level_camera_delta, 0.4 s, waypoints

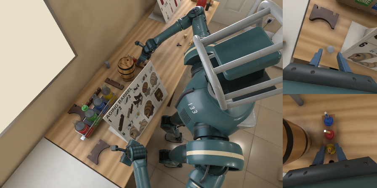R -39 915 779, -40 91 13, 33 1 94, 34. L -108 873 125, -35 93 15, 42 1 91, 48. Base. Camera 1766, -2 88 48, 100 3 0

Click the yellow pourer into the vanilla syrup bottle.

R500500500500500500466 L500500500 B500500500
